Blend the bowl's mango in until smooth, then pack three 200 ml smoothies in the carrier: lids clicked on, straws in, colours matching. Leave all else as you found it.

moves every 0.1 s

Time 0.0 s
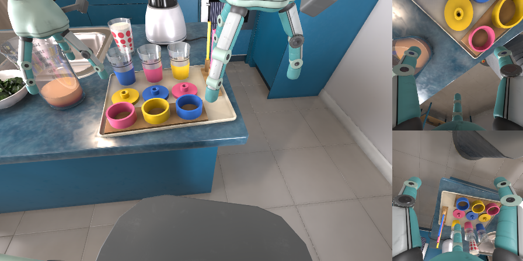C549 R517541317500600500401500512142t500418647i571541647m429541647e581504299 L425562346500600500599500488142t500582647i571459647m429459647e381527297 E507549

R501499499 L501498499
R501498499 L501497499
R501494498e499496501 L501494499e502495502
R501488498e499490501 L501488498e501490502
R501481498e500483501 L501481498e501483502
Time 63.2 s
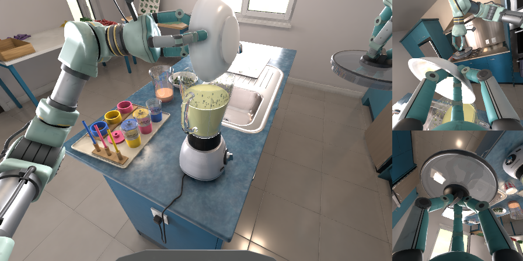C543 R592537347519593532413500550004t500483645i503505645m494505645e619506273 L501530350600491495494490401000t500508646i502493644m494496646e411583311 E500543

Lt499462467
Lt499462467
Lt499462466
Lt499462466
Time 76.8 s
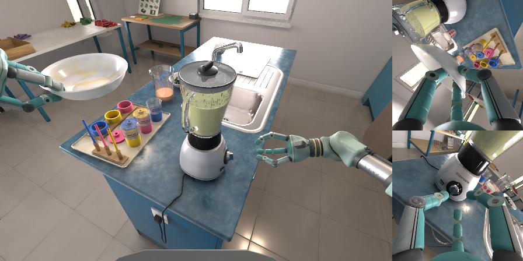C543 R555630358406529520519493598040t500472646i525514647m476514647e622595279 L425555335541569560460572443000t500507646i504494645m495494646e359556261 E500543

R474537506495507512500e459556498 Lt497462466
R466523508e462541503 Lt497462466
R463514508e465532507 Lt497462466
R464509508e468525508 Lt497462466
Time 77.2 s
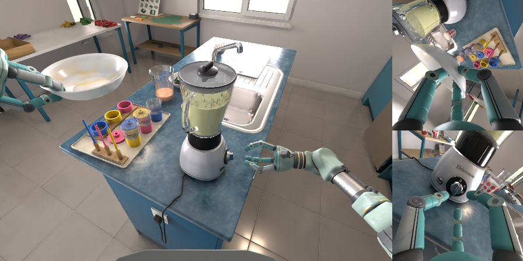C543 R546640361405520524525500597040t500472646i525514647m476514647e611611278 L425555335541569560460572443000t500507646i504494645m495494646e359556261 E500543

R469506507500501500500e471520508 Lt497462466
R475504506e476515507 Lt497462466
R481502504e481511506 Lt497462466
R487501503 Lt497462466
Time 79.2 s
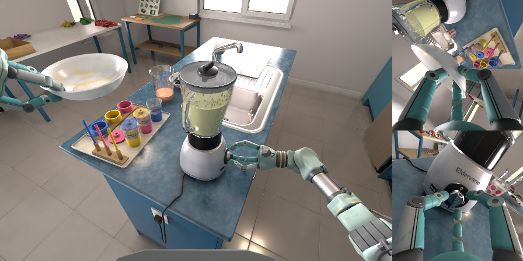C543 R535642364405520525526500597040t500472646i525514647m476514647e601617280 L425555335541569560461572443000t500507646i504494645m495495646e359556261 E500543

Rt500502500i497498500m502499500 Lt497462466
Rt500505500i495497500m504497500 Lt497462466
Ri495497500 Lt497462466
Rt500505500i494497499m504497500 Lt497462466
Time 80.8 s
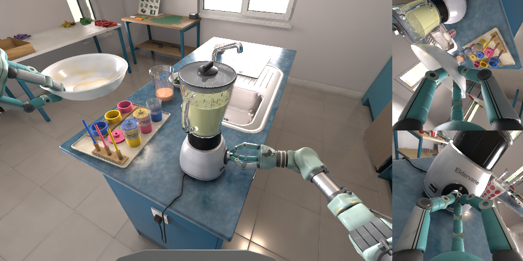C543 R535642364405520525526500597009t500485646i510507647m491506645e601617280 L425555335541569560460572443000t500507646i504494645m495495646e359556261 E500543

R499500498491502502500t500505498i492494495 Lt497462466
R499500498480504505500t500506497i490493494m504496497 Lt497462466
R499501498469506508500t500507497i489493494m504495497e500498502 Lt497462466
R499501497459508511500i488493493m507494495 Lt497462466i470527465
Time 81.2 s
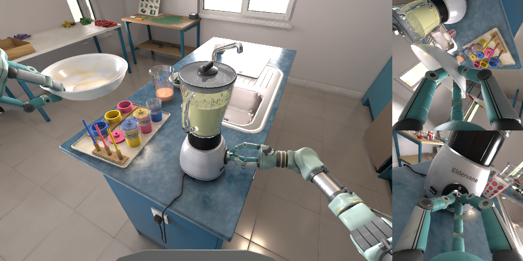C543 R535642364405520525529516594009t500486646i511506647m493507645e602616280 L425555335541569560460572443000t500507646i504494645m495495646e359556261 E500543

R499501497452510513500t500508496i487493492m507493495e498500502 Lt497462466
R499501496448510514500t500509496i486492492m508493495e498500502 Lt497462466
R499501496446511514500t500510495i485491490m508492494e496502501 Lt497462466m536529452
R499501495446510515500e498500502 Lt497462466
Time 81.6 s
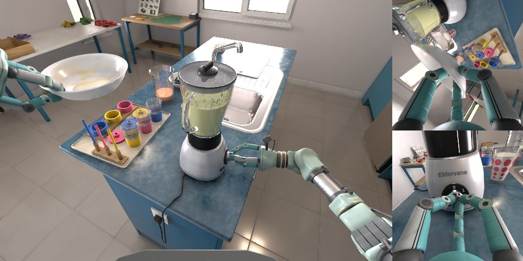C543 R535643364405520525532563570005t500487645i508505645m496507643e602616280 L425555335541569560460572443000t500507646i504494645m495495646e359556261 E500543

R499500496446511515500t500512494i486491491m508490494e498501502 Lt497462466
R499499496446511515500e500499502 Lt497462466
R499499495446511515500t500513494i484490490m509489493e499500501 Lt497462466
R499499495447511514500t500514493i483490489m509488492e499500501 Lt497462466
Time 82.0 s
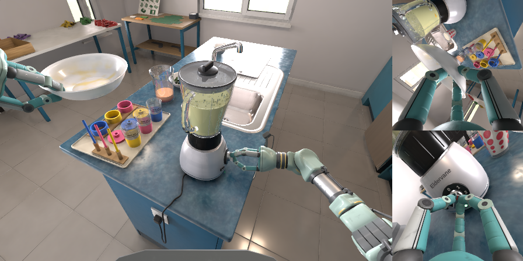C543 R535643363405520525525594521004t500487645i509504645m498508643e603616280 L425555335541569560461572443000t500507646i504494645m495495646e359556261 E500543

R499498496450510514500t500515492i481490487m508486491e498501501 Lt497462466
R499498496458508511500i480490487m509486491e498500502 Lt497462466
R499498496469506509500t500516491i479489486m510485490e499499502 Lt497462465
R499498496480504505500t500517490i478489484m510484489 Lt497462465
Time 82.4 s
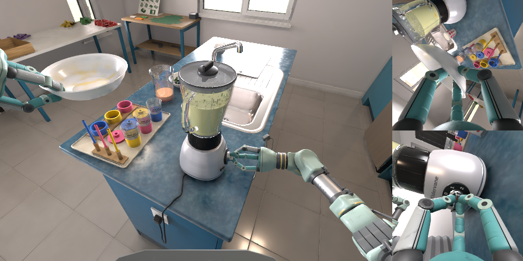C543 R535643363405520525513596474004t500487645i509504645m498507642e603616279 L425555335541569560460572443000t500507646i504494645m495495646e359556261 E500543

Lt497462465
Rt500519489i476489483m512483488 Lt497462466
Lt497462466i471527465
Lt497462466
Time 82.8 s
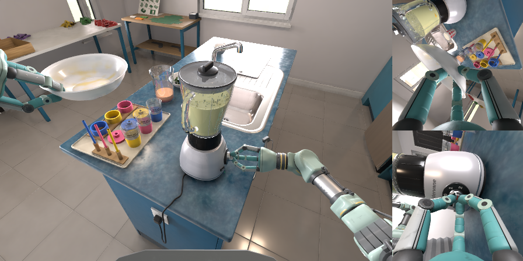C543 R535643362405520525510593465003t500487645i509504645m498507642e603616279 L425555334541569560460572443000t500507646i504494645m495495646e359556261 E500543

Lt497462466
Lt497462466
Lt497462466
Rm511482488 Lt497462466
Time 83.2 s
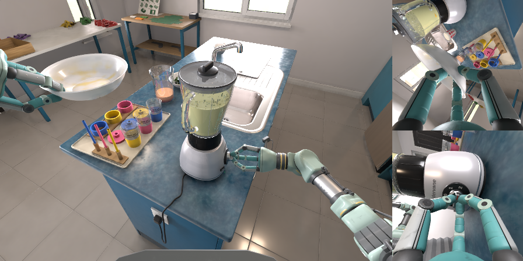C543 R535643362405520525510593465003t500487645i509504645m498507642e603616279 L425555334541569560460572443000t500507646i504494645m495495646e359556261 E500543

Lt497462466
Lt497462466
Lt497462466i471527466
Lt497462466
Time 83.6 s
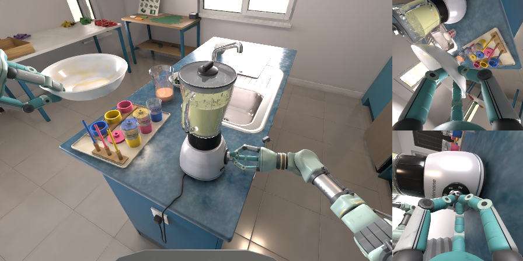C543 R535643362405520525510593465003t500487645i508504645m498507642e603616279 L425555334541569560460572443000t500507646i504494645m495495646e359556261 E500543

Rm510481488 Lt497462466
Lt497462466
Lt497462466
Lt497462466m536530452
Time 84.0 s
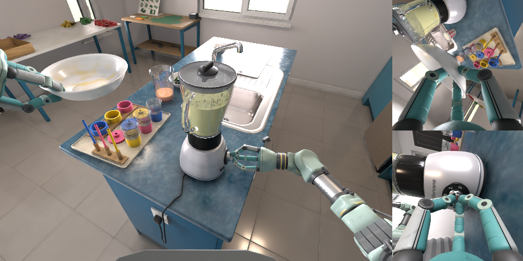C543 R535643362405520525510593465003t500487645i508504645m498506642e603616279 L425555334541569560460572443000t500507646i504494645m495495646e359556261 E500543

Lt497462466
Lt497462466
Lt497462466
Rt500520488i476490483m510480488 Lt497462466
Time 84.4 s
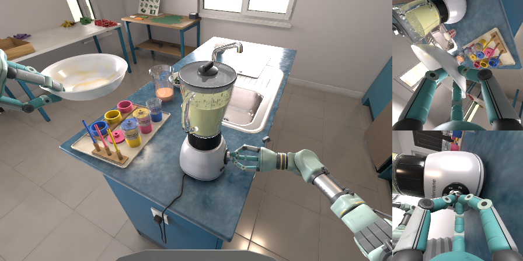C543 R535643362405520525510593465003t500487645i508504645m498506642e603616279 L425555334541569560460572443000t500507646i504494645m494495646e359556261 E500543

Lt497462466
Lt497462466
R499497497 Lt497462466
Lt497462466
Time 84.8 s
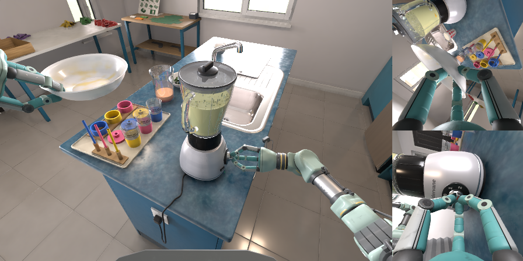C543 R535643362405520525510593465003t500487645i508505645m497506643e603616279 L425555334541569560460572443000t500507646i504494645m494495646e359556260 E500543

Lt497462466
Lt497462466
Ri477489484m510480487 Lt497462466
Lt497462466
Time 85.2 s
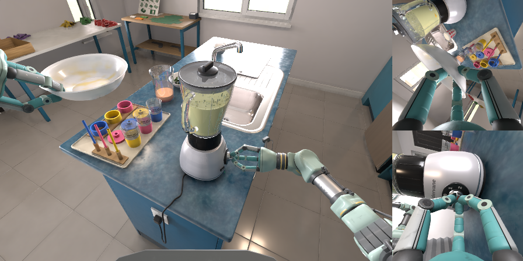C543 R535643362405520525511593465003t500487645i508505645m497506643e603616279 L425555334541569560460572443000t500507646i504494645m494495646e359556260 E500543

Lt497462466
Lt497462466
Lt497462466
Lt497462466
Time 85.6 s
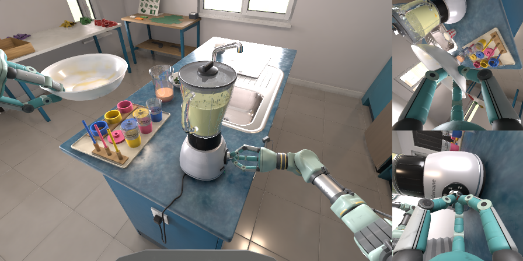C543 R535643362405520525511593465003t500487645i508504645m497506643e603616279 L425555334541569560460572443000t500507646i504494645m494495646e359556260 E500543

Lt497462465
Lt497462466
Lt497462466
Lt497462466
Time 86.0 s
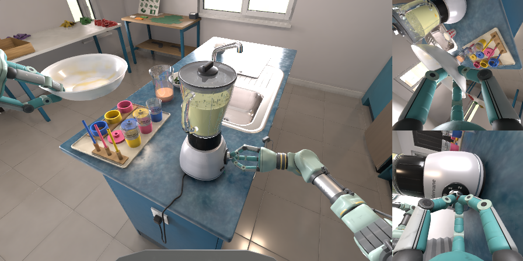C543 R535643362405520525511593465003t500487645i508504645m497506643e603616279 L425555334541569560460572443000t500507646i504494645m494495646e359556260 E500543

Lt497462466
Rm510479487 Lt497462466
Lt497462466
Ri478490485 Lt497462466
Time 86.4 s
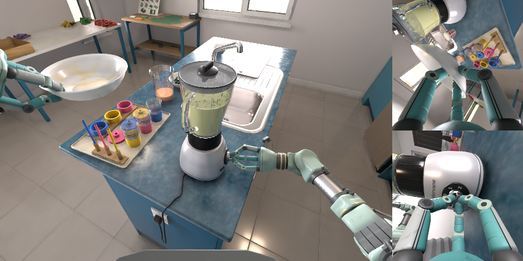C543 R535643362405520525511593465003t500487645i508504645m497506643e603616279 L425555334541569560460572443000t500507646i504494645m494495646e359556260 E500543

Lt497462466
Lt497462466i472527467
Lt497462466
Lt497462466
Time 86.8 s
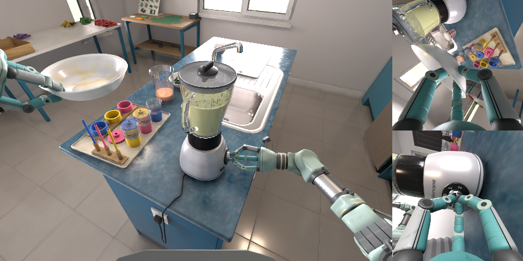C543 R535643362405520525511593465003t500487645i508504645m497506643e603616279 L425555334541569560460572443000t500507646i504494645m495495646e359556260 E500543

Lt497462466
Lt497462466
Lt497462466
Lt497462466
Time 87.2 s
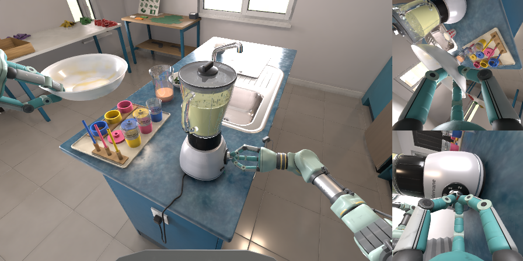C543 R535643362405520525511593465003t500487645i508504645m497506643e603616279 L425555334541569560460572443000t500507646i504494645m495495646e359556260 E500543

Lt497462466
Lt497462466
Lt497462466
Lt497462466
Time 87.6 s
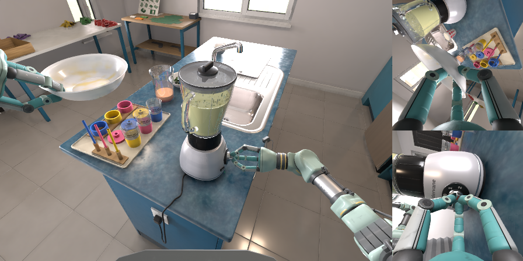C543 R535643362405520525511593465003t500487645i508504645m497506643e603616279 L425555334541569560460572443000t500507646i504494645m495495646e359556260 E500543

Lt497462466
Ri479490485m509478486 Lt497462466
Lt497462466
Lt497462466
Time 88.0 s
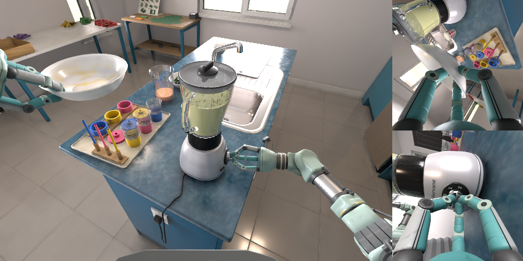C543 R535644362405520525511593465003t500487645i508504645m497506643e603616279 L425555334541569560460572443000t500507646i504494645m495495646e359556260 E500543

Lt497462466
Lt497462466
Lt497462466
Lt497462466
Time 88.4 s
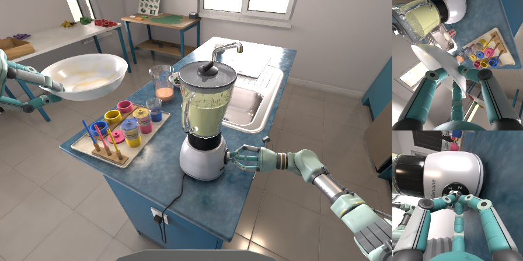C543 R535644362405520525511593465003t500487645i507504645m497506643e603616279 L425555334541569560460572443000t500507646i504494645m495495646e359556260 E500543

Lt497462466
Rt500520487i480490486m509478487 Lt497462466
Lt497462466
Lt497462466
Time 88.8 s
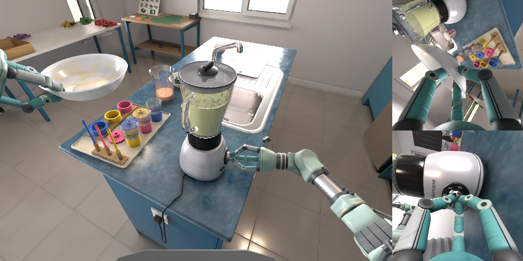C543 R535644362405520525511593465003t500487645i508504645m497506643e603616279 L425555334541569560460572443000t500507646i504494645m495495646e359556260 E500543

Lt497462466
Lt497462466
Lt497462466
Lt497462466m535530453
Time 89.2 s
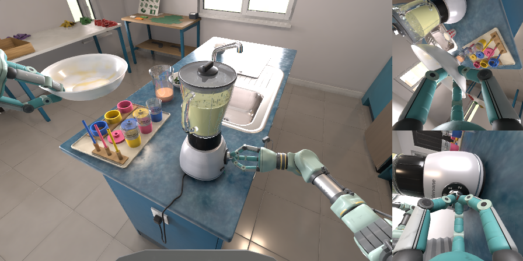C543 R535644362405521525511593465003t500487645i508504645m497506643e603616279 L425555334541569560460572443000t500507646i504494645m495495646e359556260 E500543

Lt497462466
Lt497462466
Lt497462466
Lt497462466i472527468
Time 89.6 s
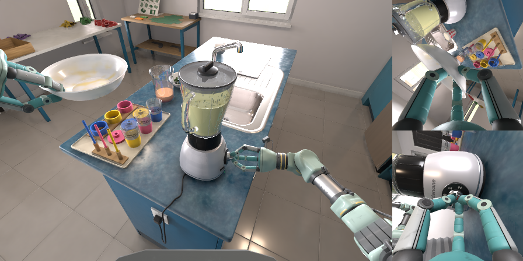C543 R535644362405521525511593465003t500487645i508504645m497506643e603616279 L425555334541569560460572443000t500507646i504494645m494495646e359556260 E500543

Lt497462466
Lt497462466
Lt497462466
Lt497462466
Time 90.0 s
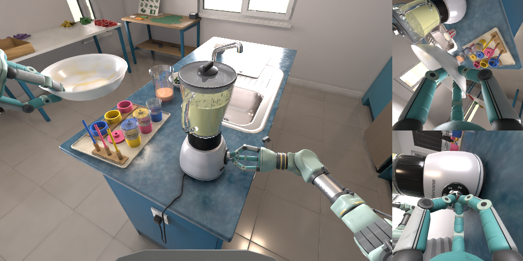C543 R535644362405521525511593465003t500487645i508504645m497506643e603616279 L425555334541569560460572443000t500507646i504494645m494495646e359556260 E500543

Lt497462466
Lt497462466
Rt500521487i481490487m509477487 Lt497462466
Lt497462466
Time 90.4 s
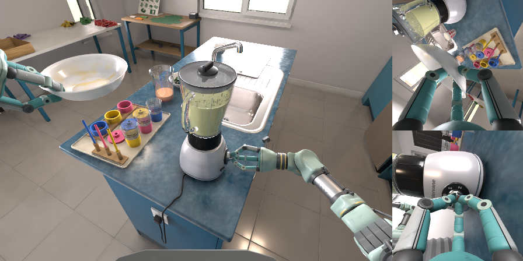C543 R535644362405521525511593465003t500487645i508504645m497506643e603616279 L425555334541569560460572443000t500507646i504494645m494495646e359556260 E500543

Lt497462466
Lt497462466
Lt497462466
Lt497462466
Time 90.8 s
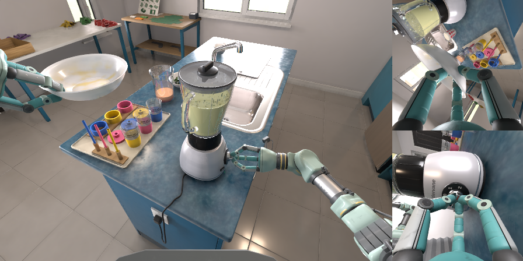C543 R535644362405521525511593465003t500487645i508504645m497506643e603616279 L425555334541569560460572443000t500507646i504494645m494495646e359556260 E500543

Lt497462466
Lt497462466
Lt497462466
Lt497462466
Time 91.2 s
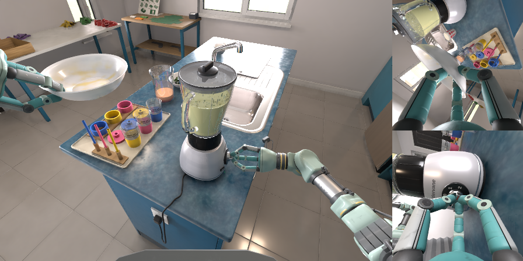C543 R535644362405521525511593465003t500487645i508504645m497506643e603616279 L425555334541569560460572443000t500507646i504494645m494495646e359556260 E500543

Lt497462466m535531453
Lt497462466
Lt497462466
Lt497461466
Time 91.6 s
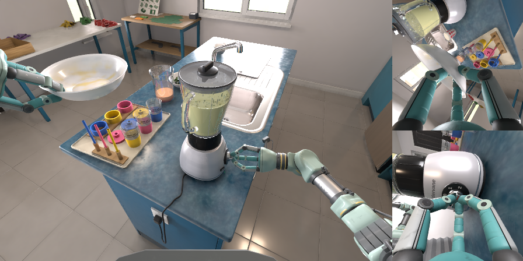C543 R535644362405521525511593465003t500487645i508504645m497506643e603616279 L425555334541569560460572443000t500508646i504494645m494495646e359556260 E500543

Lt497461466
Lt497461466
Lt497461466
Lt497461466
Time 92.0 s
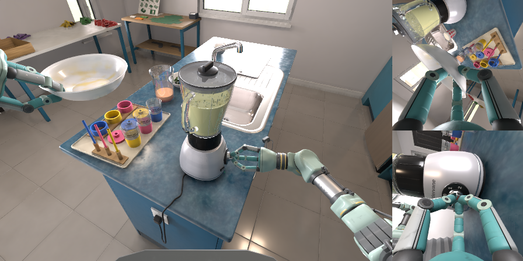C543 R535644362405521525511593465003t500487645i508504645m497506643e603616279 L425555334541569560460572443000t500508646i504494645m494495646e359556260 E500543

Lt497461466
Lt497461466m535530453
Lt497461465
Lt497461465
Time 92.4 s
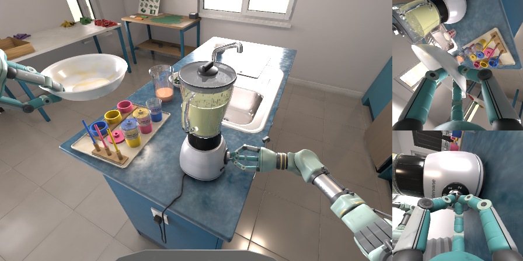C543 R535644362405521525511593465003t500487645i508504645m497506643e603616279 L425555334541569560460572443000t500508646i504494645m494495646e359556260 E500543

Lt497461466
Lt497461466
Lt497461466i473526468
Lt497461465
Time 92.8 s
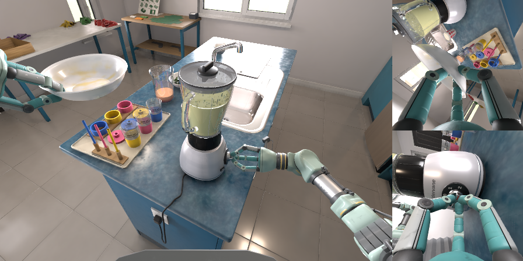C543 R535644362405521525511593465003t500487645i508504645m497506643e603616279 L425555334541569560460572443000t500508646i504494645m494495646e359556260 E500543

Lt497461465
Lt497461465
Lt496461465
Ri482490487m509478487 Lt496461465
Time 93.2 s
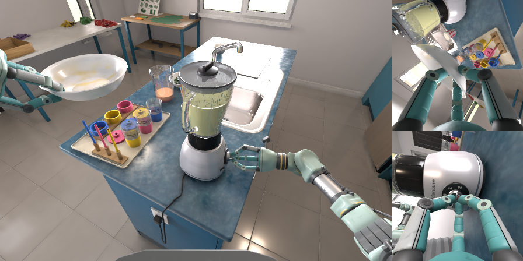C543 R535644362405521525511593465003t500487645i508504645m497506643e603616279 L425555334541569560460572443000t500508646i504494645m494495646e359556260 E500543

Lt496461465
Lt496461465
Lt496461465
Lt496461465
